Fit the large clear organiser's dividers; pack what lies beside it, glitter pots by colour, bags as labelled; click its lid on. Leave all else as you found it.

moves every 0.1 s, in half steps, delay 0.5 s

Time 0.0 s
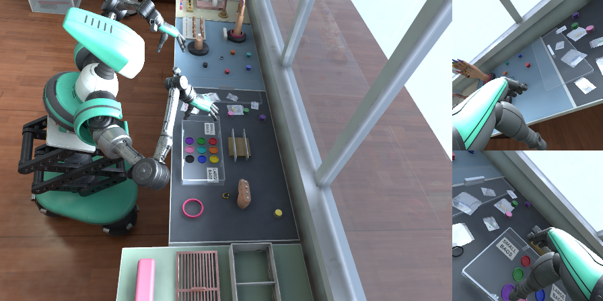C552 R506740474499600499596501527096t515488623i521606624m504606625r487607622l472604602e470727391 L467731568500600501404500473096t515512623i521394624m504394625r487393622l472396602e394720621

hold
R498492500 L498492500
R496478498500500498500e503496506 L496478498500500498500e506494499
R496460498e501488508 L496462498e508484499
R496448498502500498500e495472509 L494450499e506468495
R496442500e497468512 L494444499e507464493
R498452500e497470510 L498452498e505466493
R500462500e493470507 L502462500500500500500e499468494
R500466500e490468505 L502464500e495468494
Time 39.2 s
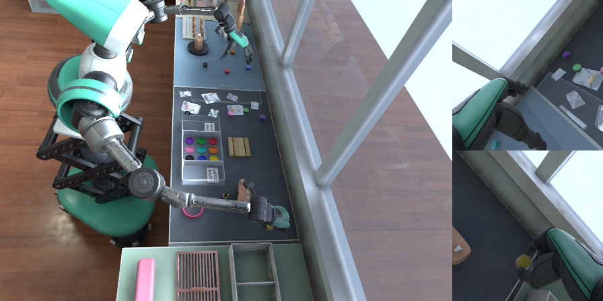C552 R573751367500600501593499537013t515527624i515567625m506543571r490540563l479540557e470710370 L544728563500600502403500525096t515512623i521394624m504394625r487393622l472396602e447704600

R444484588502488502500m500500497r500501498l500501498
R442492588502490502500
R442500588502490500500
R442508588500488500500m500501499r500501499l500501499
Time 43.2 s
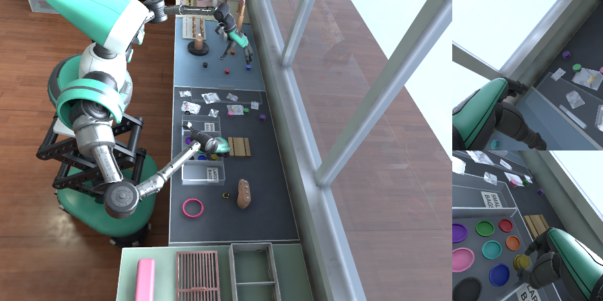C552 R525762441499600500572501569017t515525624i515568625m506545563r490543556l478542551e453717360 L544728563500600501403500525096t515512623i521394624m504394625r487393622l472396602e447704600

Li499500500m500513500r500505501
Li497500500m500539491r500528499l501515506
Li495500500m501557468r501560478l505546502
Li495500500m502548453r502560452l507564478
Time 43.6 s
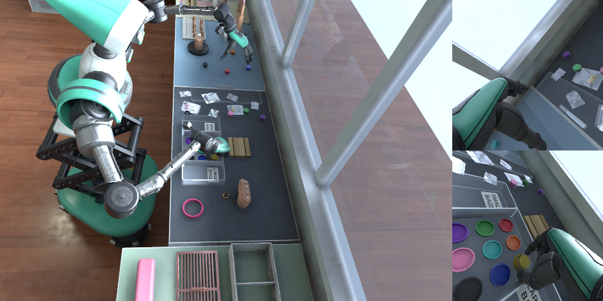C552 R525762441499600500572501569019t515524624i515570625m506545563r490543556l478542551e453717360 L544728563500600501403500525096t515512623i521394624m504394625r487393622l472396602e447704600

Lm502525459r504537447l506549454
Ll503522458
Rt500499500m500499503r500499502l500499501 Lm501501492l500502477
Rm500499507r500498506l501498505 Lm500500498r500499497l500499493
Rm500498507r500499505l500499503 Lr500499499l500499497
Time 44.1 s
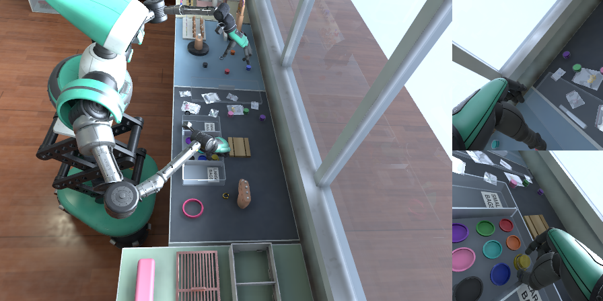C552 R525762441499600500572501569020t515523624i515571625m506545563r490543556l478542551e453717360 L544728563500600501403500525084t515512623i518394624m504432616r486423620l473413609e447704600

R500492500t500499500m500499507r500499503l501498505 L498500502500504500500t500496501i500510502l501499498
R500476500m500500505r500500505l500500503 L491504507500510500500t500490502i500516502
R503458492500502500500m500500502 L483510514500518500500t500489501i500516501
R511448469500510500500m500500502r500500504l500500502 L476514520500528500500t500487500i500512500
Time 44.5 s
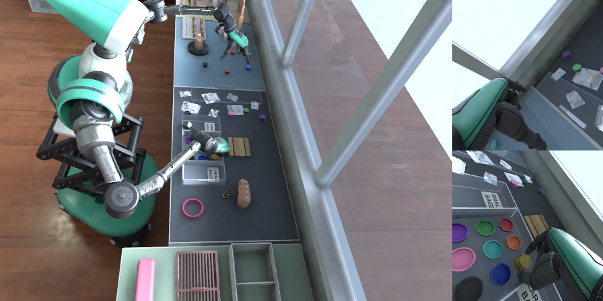C552 R525762441499600500572501569020t515523624i515571625m506545564r490542556l478542551e453717360 L544728563500600502403500525072t515512623i515395624m506457575r490460567l478462563e446704600

R521446444500518500500 L470516525498534500500t500490500i500511500
R531446423500524500500r500500501 L466518527498536500500t500489500i500512500
R536448412500526500500l501500501 L467518529500536500500t500487500i500510500
R538450408500526500500 L469518529500536500500t500489500i500505500
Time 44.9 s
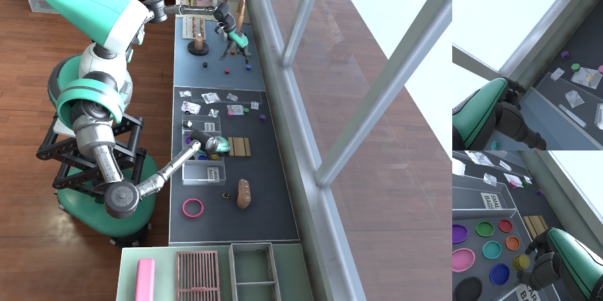C552 R525758440499600500572500569020t515522624i515571625m506543573r490540563l478540557e453716360 L543729564500600502405499530059t515506625i515407626m506456575r490459566l479461560e444703601

R538452408500526500500e481470486 L469518529500538500500t500496500i500501500
R538454408500526500500l500499501 L469518529500538500500t500496500i500509499m500500499r500500499l500500499
R538454408500528500500 L467516529500538500500t500501500i500501500m500500499
R538454408498528500500 L467516529500538500500t500496500m500500499
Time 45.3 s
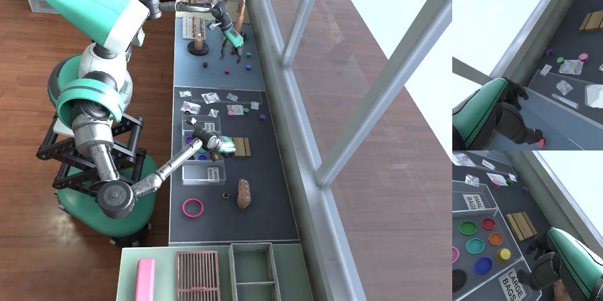C552 R529748430500600500580500560020t515522624i515571625m506543574r490540565l478540558e450711357 L538732568500600501413499550041t515494625i515419626m506456575r490459566l479461560e439701603

R534456416498524500500 L467518529500538500500m500500501
R526466437498518500500 L468520527500538502500r500500501
R516478460500512500500 L468520527500536502500
R506490483 L469520529500536500500
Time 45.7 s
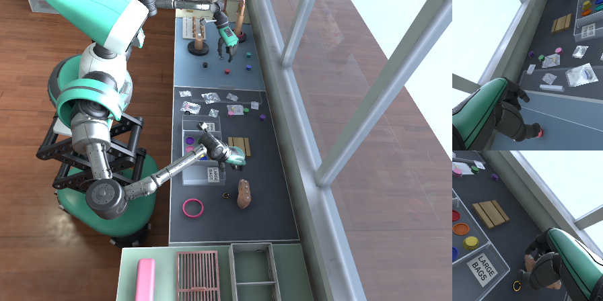C552 R537738410500600501590500544020t515522624i515571625m506543574r490541566l479540559e446705354 L531736575500600501430500572029t515485625i515425625m506456574r490459566l479461560e434699604

R502496496 L467518529500538500500
L466518527500538502500
L468520527500538502500
L468522527500538500500
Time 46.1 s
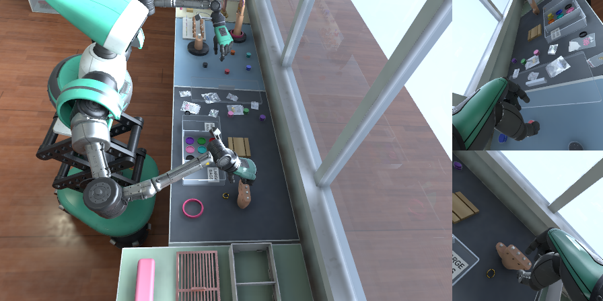C552 R544729393499600501596500528020t515522624i515571625m506543574r490540566l478539560e446703354 L524740581501600501453499588026t515482625i515425626m506457574r490460566l479461559e433699604

L468524527500536500500
L470526525500536500500
L476526522502532502500
L485526513502522502500e508506497
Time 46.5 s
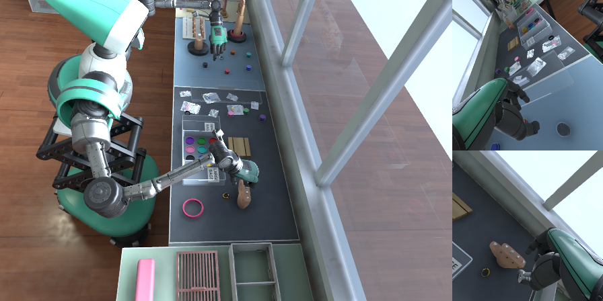C552 R545728391499600501597500525020t515522624i515571625m506543574r490540566l478539560e447703354 L517744587500600500479500598025t515481625i515425626m506457575r490460566l479461559e433700604

L493520507500514500500e508500499
L498510502500506500500
hold
hold
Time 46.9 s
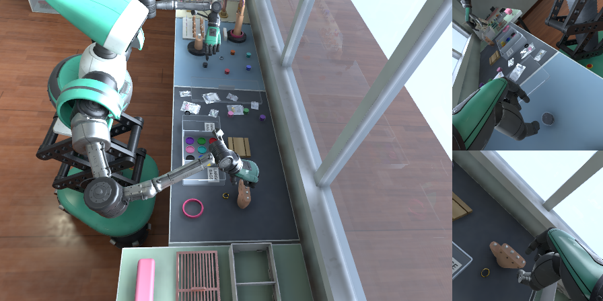C552 R545728391499600501597500526020t515522624i515571625m506543574r490540566l478539560e447703354 L510749593501600500506500600025t515481625i515425626m506457575r490460566l479461559e435702604

hold
L502518500
L504536500500500498500
L504542500
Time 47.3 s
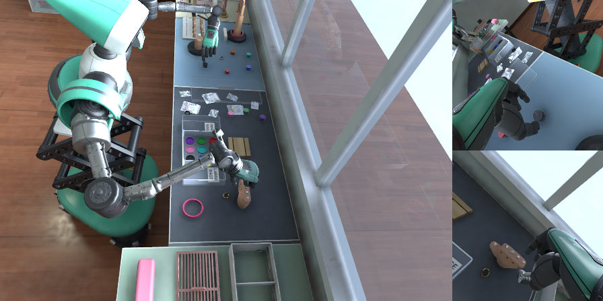C552 R545728391499600501597500526020t515522624i515571625m506543574r490540566l478539560e447703354 L508754595500600500518500598025t515481625i515425626m506457575r490460566l479461559e436702603

L502536500
L500522500
L498508500500498500500
hold
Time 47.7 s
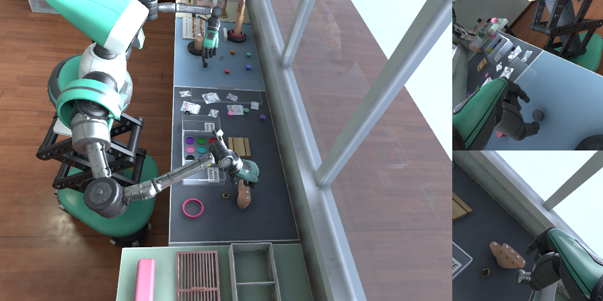C552 R545728391500600501597500526020t515522624i515571625m506543574r490540566l478539560e447703354 L509756595500600500518499598025t515481625i515425626m506457575r490460566l479461559e436703603

hold
L500500500t500497500i500503500
Lt500495500i500505500
Lt500495500i500505500
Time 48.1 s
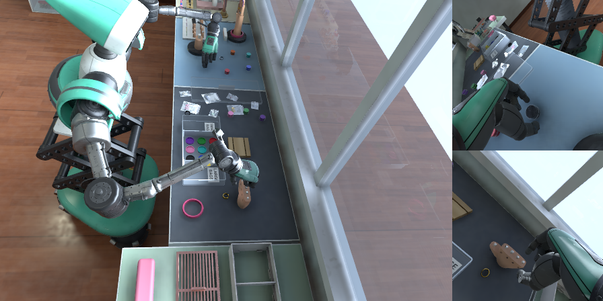C552 R545728391499600501597500526020t515522624i515571625m506543574r490540566l478539560e447703354 L509763595501600500518499598025t515481625i515425626m506457575r490460566l479461559e437705603

L500500500t500495500i500505500
Lt500495500i500505500
Lt500495500i500506500
Lt500495500i500506500
L500496500t500496499i500504499m500500499r500500499
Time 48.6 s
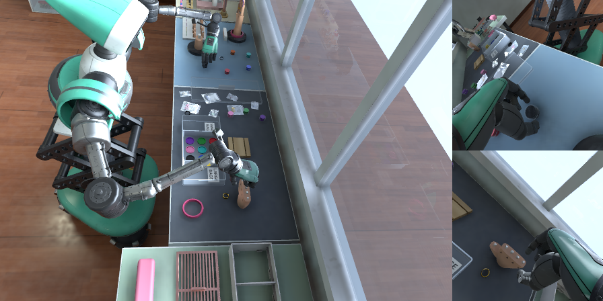C552 R545728391499600501597500526020t515522624i515571625m506543574r490540566l478539560e447703354 L509763595501600500517500599022t515479625i515427626m506457575r490460566l479461559e437705603

L500482496500502500500t500492498i501508498m500500497r500500498l500500499
L500468482t500488496i501512496r500500497l501500497
L497464448500506500500m500500497r500500497
L496468414500508500500t501487497i502513497m500500497r500500497
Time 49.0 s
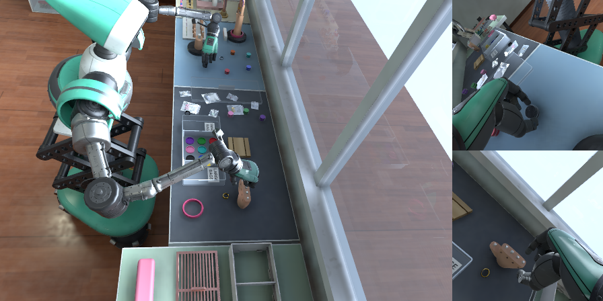C552 R545728391499600501597500526020t515522624i515571625m506543574r490540566l478539560e447703354 L509763595501600500517500599015t516474625i515432626m506457575r490460566l479461559e437705603

L494474396500510500500i502512497m500500497r500500497l501500498
L494480392500510500500m500500497l500500498
L494486390498512500500m500500497r500500497l500500498
L494488390498512500500m500500497l500500498
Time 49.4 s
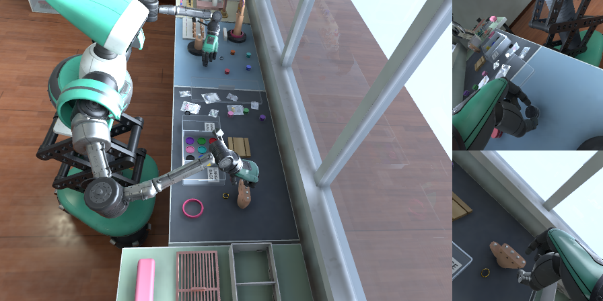C552 R545728391499600501597500526020t515522624i515571625m506543574r490540566l478539560e447703354 L509759592501600500518499598013t515473624i515434625m506456572r490460564l479461557e436703603

L494488390498510500500m500500497r499500497l500499498
L494488390498510500500
L494490390498510500500m500500497r499499498l500499498e539522484
L494492390498510500500e548522477
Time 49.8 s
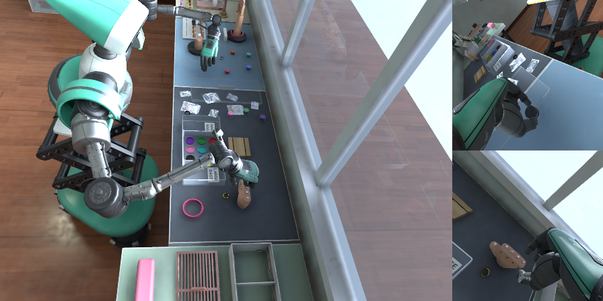C552 R545728391499600501597500526020t515522624i515571625m506543574r490540566l478539560e447703354 L508754573501600501525499597013t515473624i515434626m506456569r491460561l479461555e436703603

L494492390498510500500
L492494390498510500500m500499499r500499499l500499499
L492494390500510500500
L494494390500512500500
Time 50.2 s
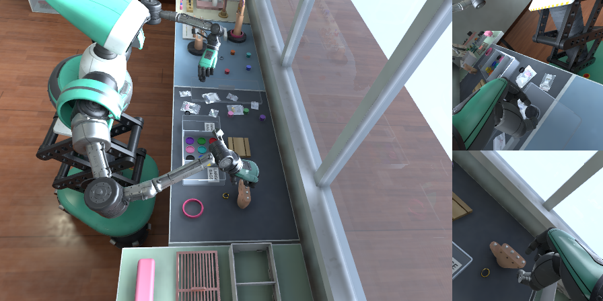C552 R545728391499600501597500526020t515522624i515571625m506543574r490540566l478539560e447703354 L507752549501600501533499594013t515473624i515434626m506456565r490460558l479460553e442708601

L494496390498510500500r500498499l500499500
L494496390498510500500
L494496390498510498500e562516436
L492498390498510498500e560510430
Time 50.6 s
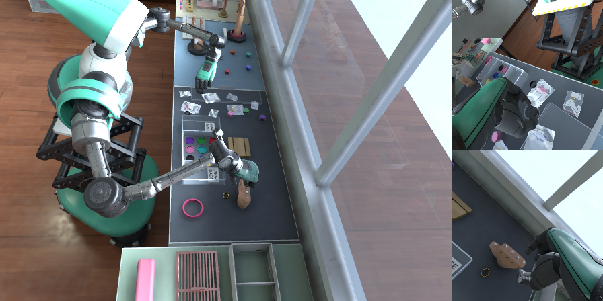C552 R545728391499600501597500526020t515522624i515571625m506543574r490540566l478539560e447703354 L505750526500600500540500592013t515473624i515434626m506456563r490459557l478459551e453714595

L492498390500510500500
L494498390500510500500
L492502390498510500500
L492504390498510498500
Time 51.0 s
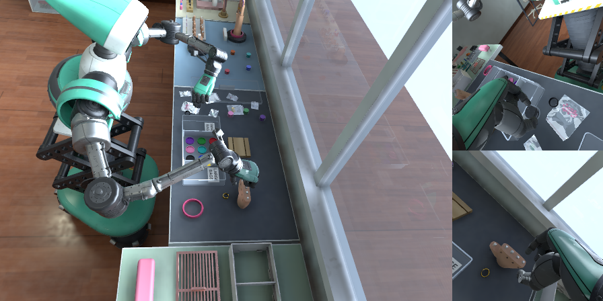C552 R545728391499600501597500526020t515522624i515571625m506543574r490540566l478539560e447703354 L504750502500600500547500588013t515473624i515434626m506455563r490457556l478458551e467720583

L492506390498512498500
L492508392498512500500
L492516394498510500500e521494408
L493522404498508498500
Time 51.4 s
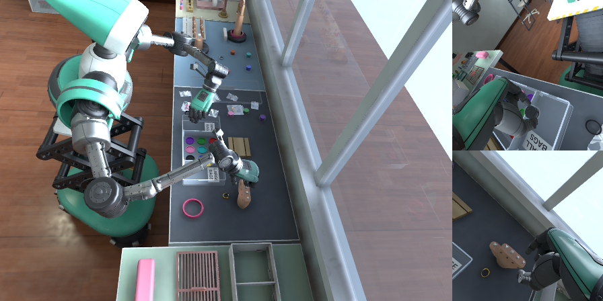C552 R545728391499600501597500525020t515522624i515571625m506543574r490540566l478539560e447703354 L503749478500600501554499584013t515473624i515434626m506455563r490457556l478458551e479723566

L496530436500506498500
L497532468
L499520490498502500500
hold
